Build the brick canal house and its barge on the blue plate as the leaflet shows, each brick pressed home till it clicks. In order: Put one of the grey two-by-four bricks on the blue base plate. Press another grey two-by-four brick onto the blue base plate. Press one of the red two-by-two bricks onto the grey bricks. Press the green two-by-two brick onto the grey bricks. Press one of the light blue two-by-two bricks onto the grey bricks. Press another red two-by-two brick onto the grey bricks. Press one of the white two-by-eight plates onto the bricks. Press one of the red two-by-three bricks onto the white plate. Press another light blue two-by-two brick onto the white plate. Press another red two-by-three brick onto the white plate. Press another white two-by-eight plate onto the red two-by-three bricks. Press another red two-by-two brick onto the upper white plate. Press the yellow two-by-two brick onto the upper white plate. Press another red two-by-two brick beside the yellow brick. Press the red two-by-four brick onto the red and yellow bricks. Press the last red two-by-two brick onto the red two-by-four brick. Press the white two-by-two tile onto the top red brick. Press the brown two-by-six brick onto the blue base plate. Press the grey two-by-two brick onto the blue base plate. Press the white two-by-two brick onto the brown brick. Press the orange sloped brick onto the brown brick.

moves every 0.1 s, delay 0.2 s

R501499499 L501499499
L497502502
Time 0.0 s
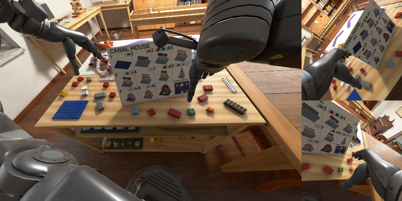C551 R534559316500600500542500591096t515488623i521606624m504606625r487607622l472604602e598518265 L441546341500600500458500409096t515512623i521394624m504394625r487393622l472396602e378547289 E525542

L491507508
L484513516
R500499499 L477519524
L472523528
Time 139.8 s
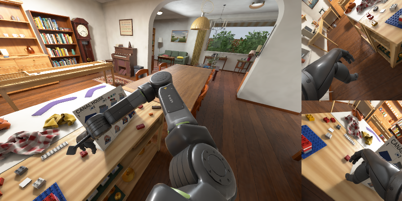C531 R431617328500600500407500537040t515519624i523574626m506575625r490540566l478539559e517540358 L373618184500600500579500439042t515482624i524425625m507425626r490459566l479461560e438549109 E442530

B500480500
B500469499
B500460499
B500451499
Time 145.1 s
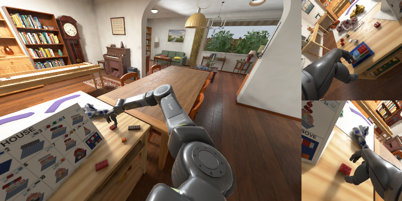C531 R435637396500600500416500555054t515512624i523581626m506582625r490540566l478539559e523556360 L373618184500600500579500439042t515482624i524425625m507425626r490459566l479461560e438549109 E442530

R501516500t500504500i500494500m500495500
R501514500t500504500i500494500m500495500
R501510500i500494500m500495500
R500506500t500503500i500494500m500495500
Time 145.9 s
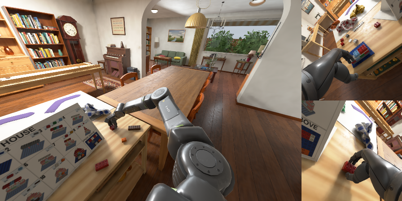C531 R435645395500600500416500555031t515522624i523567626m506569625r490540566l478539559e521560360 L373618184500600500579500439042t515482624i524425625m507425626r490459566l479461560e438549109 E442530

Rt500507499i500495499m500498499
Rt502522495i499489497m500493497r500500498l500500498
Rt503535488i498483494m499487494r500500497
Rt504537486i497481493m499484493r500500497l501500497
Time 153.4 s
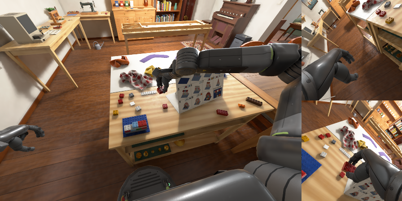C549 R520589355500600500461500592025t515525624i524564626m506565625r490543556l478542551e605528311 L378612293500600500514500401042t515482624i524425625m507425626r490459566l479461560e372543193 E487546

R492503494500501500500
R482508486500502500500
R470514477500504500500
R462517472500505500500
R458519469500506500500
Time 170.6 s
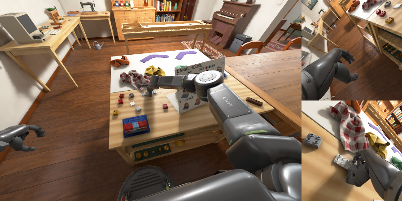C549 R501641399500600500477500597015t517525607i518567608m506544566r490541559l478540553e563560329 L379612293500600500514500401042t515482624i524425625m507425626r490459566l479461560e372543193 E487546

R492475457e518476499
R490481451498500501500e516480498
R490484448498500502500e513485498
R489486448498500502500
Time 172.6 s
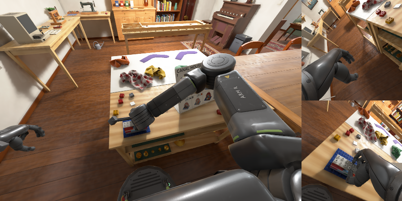C549 R483623321493599492478507597016t517525607i518567608m506545565r490542558l478541552e561548330 L379612293500600500514500401042t515482624i524425625m507425626r490459566l479461560e372543193 E487546

hold
hold
hold
hold
R501499501
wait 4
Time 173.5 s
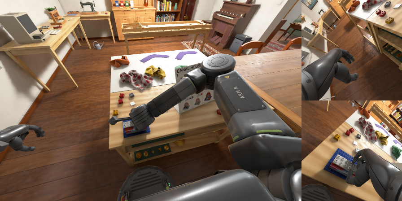C549 R484623321493599492478507597016t517525607i518567608m506545565r490542558l478541552e562548330 L379612293500600500514500401042t515482624i524425625m507425626r490459566l479461560e372543193 E487546

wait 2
R500503500500500501500
R500506500
R501507500500500501500
R501505500
R501504500
R501503500
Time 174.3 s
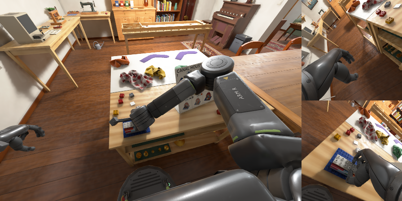C549 R483626321492599492478506597016t517525607i518567608m506545565r490542558l478541552e562550330 L379612293500600500514500401042t515482624i524425625m507425626r490459566l479461560e372543193 E487546

R501503500
R501504500
R501504500
hold
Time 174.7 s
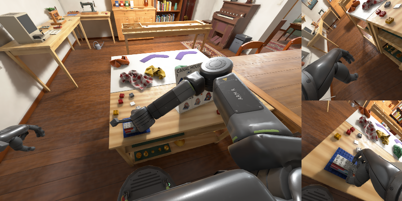C549 R483627321492599492478506597016t517525606i518567608m506545565r490542558l478541552e562551330 L379612293500600500514500401042t515482624i524425625m507425626r490459566l479461560e372543194 E487546

hold
R502501499
R502499498
R502500499
hold
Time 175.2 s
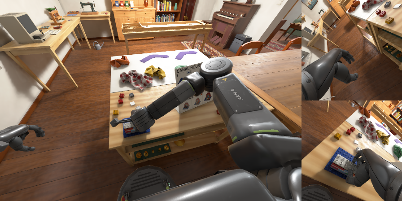C549 R483627321492599492478506597016t517525606i518568608m506545565r490542558l478541552e562551330 L379612293500600500514500401042t515482624i524425625m507425626r490459566l479461560e372543194 E487546

R501501501
R500501500
hold
hold
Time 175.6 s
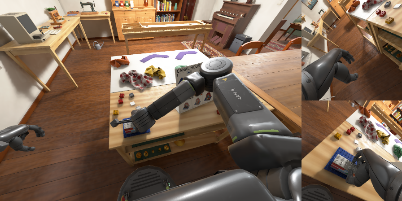C549 R483627321492599492478506597016t517525606i518568608m506545565r490542558l478541552e561551330 L379612293500600500514500401042t515482624i524425625m507425626r490459566l479461560e372543194 E487546

R501502501
R501503501
hold
R501503500
hold
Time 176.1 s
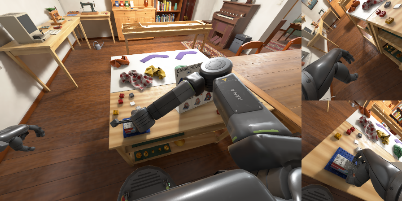C549 R483627321492599492478506597016t517525606i518568608m506545565r490542558l478541552e561551330 L379612293500600500514500401042t515482624i524425625m507425626r490459566l479461560e372543194 E487546

hold
Rt499501500i500496499
R501501500t500501500i500499500
Rt500499500i500501500
R501499500t500498500i500501500
R501493500t500497500i500502500
R500485500t500497500i500502500
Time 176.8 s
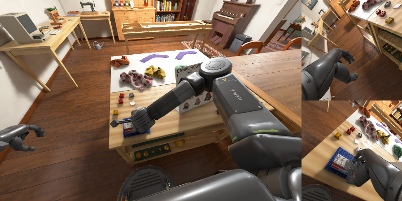C549 R484627321492599492478506597018t517524606i517569607m506545565r490542558l478541552e561551330 L379612293500600500514500401042t515482624i524425625m507425626r490459566l479461560e372543193 E487546

R500478500t499495500i499506500m500500501r500500501l500499501
R501475500t499494501i499507500m500499505r500499504l500499504
R502483500m500499507
Rm500499507l500500503
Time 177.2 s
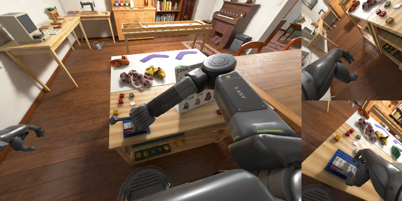C549 R483619320492599492478506597025t516519606i517574608m506544566r490541559l478540554e562546330 L379612293500600500514500401042t515482624i524425625m507425626r490459566l479461560e372543193 E487546

Rr500500502
Rm500500502r500500502l500500502
hold
Rt501499504i500503506m500500505r500500502
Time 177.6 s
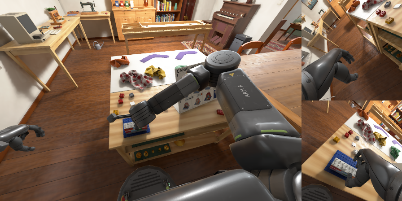C549 R484618320492599492478506597028t516517607i516577607m506543573r490541563l478540558e563545330 L379612293500600500514500401042t515482624i524425625m507425626r490459566l479461560e372543193 E487546

Rt501491512i501512514m499505523r500500503l501499502
Rt501481516i502522516m499528544
Rt498476511i504523509m500552543
Rt499482504i506512503m501555526
Rt499490500i505505500m501537507
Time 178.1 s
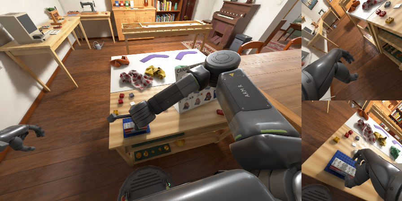C549 R484618321492599492478506597071t517498623i518600625m505569618r490541566l479539560e563545330 L379612293500600500514500401042t515482624i524425625m507425626r490459566l479461560e372543193 E487546

Rt499496499m501516500
hold
R501499499t499506501i501497501m500497500
R501500495501499499500t500509502i501492501m500491500
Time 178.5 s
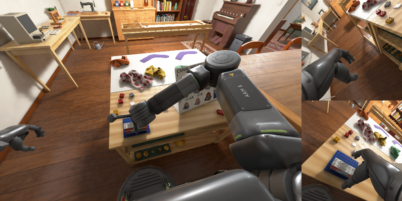C549 R484618321492599492478506597096t515488623i523605625m506606625r490541566l479539560e563545330 L379612293500600500514500401042t515482624i524425625m507425626r490459566l479461560e372543193 E487546

R502500490502499498500i500488500m500488500
R503501486503500498500m500495500
R503501486503500498500t500501500m500495500
R503502486503500497500i500501499
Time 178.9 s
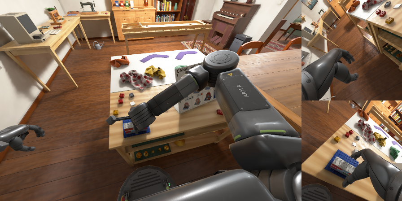C549 R484618318494600494477505597083t515496625i523593627m506596625r490541566l479539560e560545330 L379612293500600500514500401042t515482624i524425625m507425626r490459566l479461560e372543193 E487546

R503501487503500497500
R503501487503500497500t500501500i500497501m500497500r500500499
R503501487503500498500t500515502i500491501m500491500r500500497l500500498
R502503492t500503500i501500500m500501500r499500500l500499500
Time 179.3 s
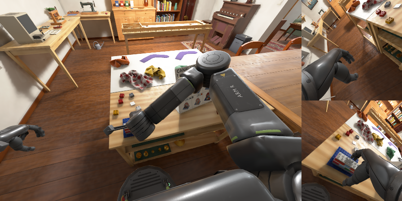C549 R485619312498600498477501597081t515497625i523593625m506592625r490541566l479539560e554545330 L379612293500600500514500401042t515482624i524425625m507425626r490459566l479461560e372543193 E487546

R502505498500500499500i500503500m500503500r500500501l500500501
R502510500497500499500t500495498l500500501
R502515501495500499500t500499499i500502500
R502518500494500498500m500505502
